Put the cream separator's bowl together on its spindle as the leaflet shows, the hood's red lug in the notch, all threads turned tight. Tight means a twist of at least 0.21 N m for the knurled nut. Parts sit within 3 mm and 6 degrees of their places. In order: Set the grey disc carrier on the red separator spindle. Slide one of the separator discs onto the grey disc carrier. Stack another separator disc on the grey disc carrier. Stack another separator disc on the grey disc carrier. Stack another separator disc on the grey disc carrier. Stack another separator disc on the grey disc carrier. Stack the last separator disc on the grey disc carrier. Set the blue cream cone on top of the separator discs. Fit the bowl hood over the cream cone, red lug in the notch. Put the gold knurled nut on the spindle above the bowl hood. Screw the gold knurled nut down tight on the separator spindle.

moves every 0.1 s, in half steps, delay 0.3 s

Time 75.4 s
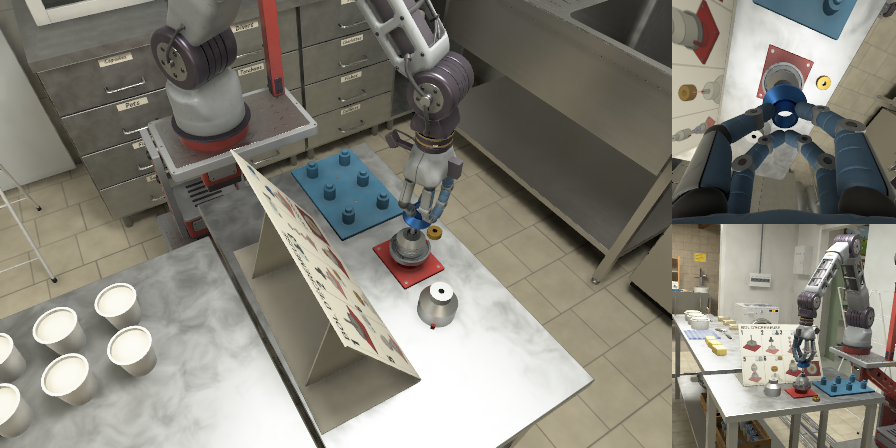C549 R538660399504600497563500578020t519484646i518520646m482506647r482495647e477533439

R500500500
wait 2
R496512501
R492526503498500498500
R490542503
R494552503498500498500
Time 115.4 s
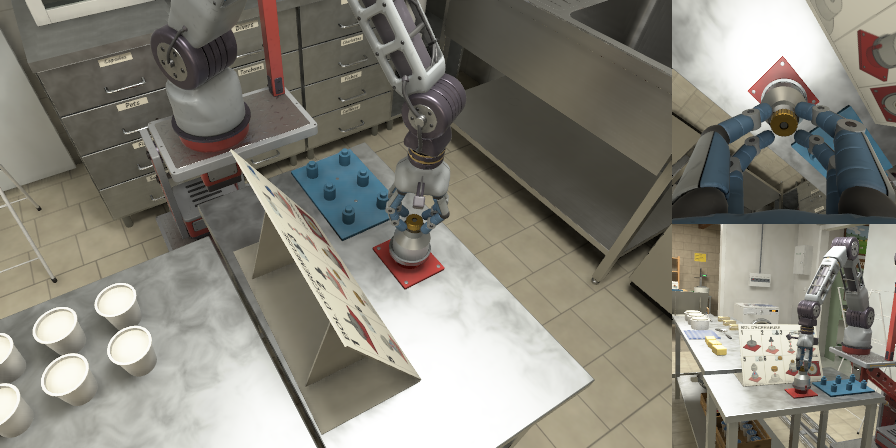C549 R534669402500600500400500501024t518480646i518520647m482520646r482480647e481536436

R498500498500374502500
R500500500500374502500
R500500500500372500500
R500500500500372500500
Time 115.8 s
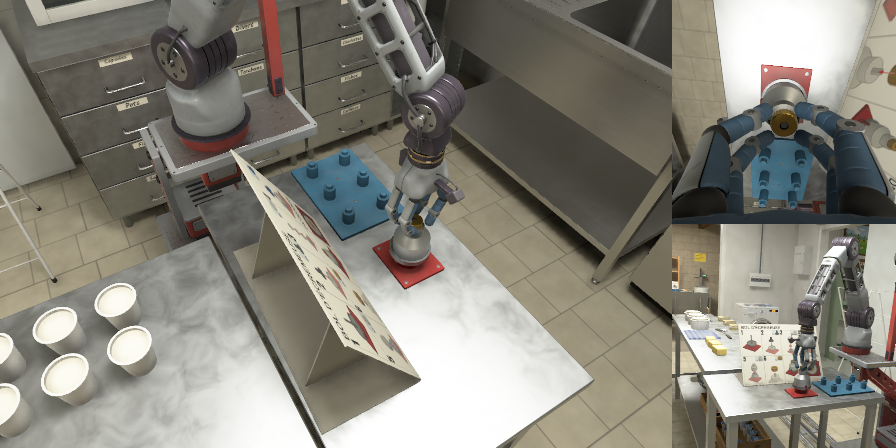C549 R534669401500600500435500424024t518480646i518520647m482520646r482480647e481536436

R500500500500374500500
R500500500498374500500
R500500500500374500500
R500500500500374500500
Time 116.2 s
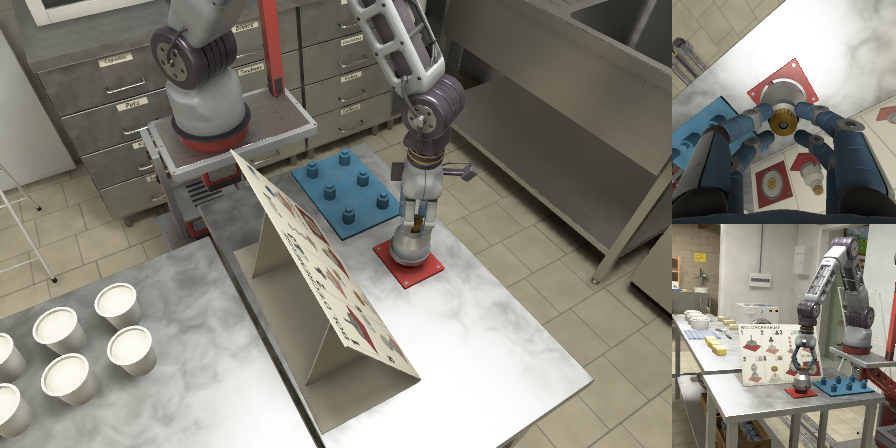C549 R534669401500600500507500400024t518480646i518520647m482520646r482480647e481536436

R500502500500374502500
R500500500498372500500
R500500500498372500500
R500500500500372500500
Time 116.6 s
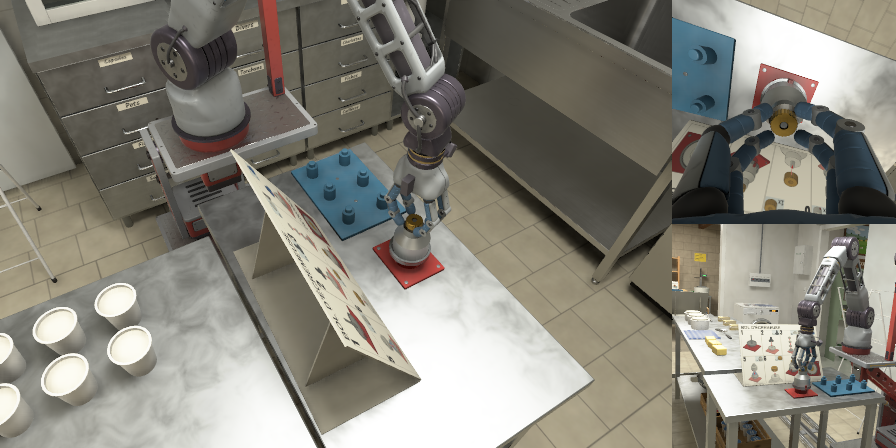C549 R534670401500600500587500451024t518480646i518520647m482520646r482480647e481536436

R500500500500374502500
R500500500500374502500
R500500500498374500500
R500500500498372500500
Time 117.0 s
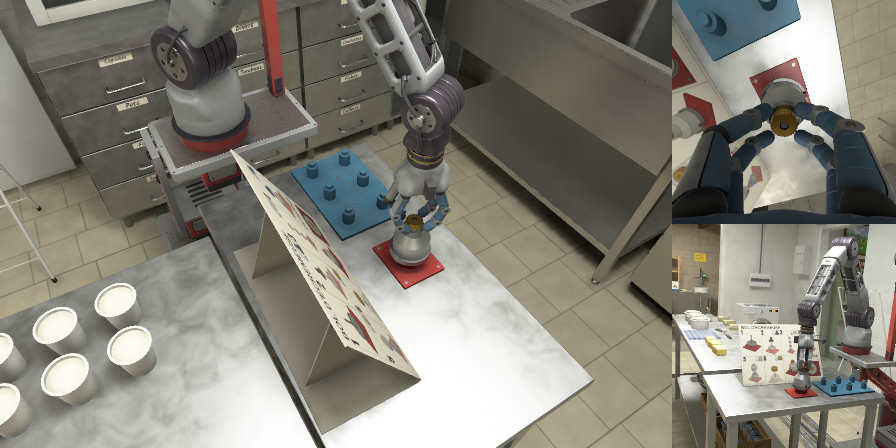C549 R534670401500600500593500538024t518480646i518520647m482520646r482480647e481536436

R500498500500372500500
R500500500500378502500
R500500500500398502500
R500500502498424500500
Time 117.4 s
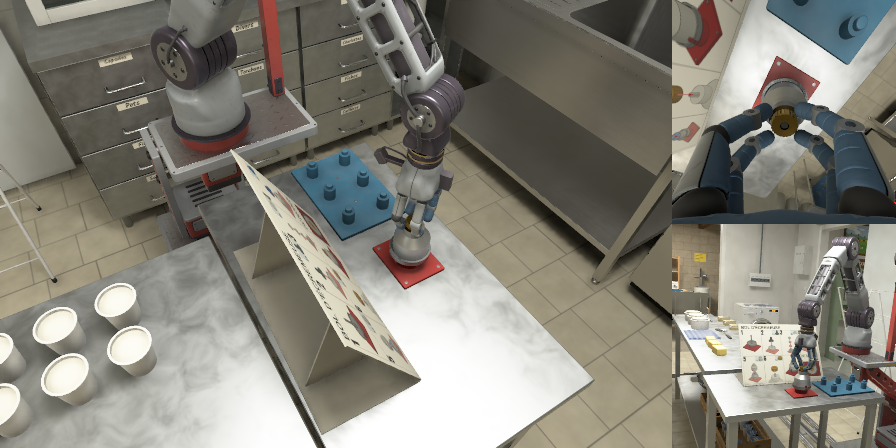C549 R534669401500600499539500592024t518480646i518520647m482520646r482480647e481536436

R500500500500458500500
hold
R500500498500498500500
R500500500
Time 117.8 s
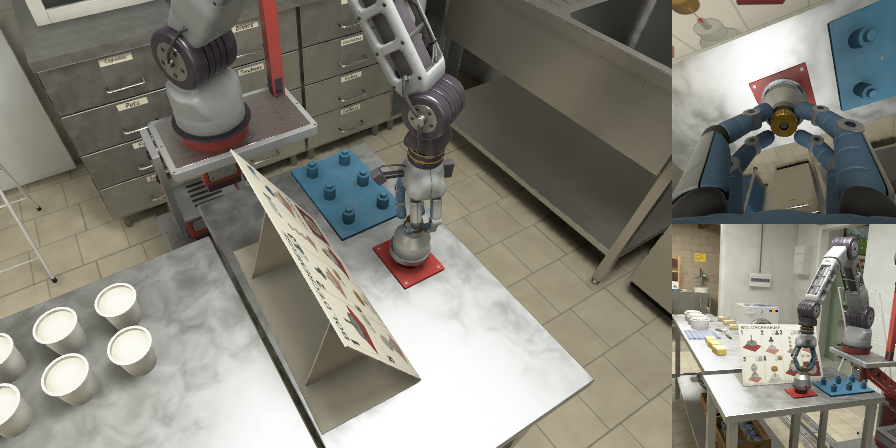C549 R534669402500600500474500596024t518480646i518520647m482520646r482480647e481536436

hold
Rt500501500i500498500m500499500r500502500
Rt500505500i500495500m500495500r500505500
R500500500500502500500
Rt500505500i500495500m500495500r500505500
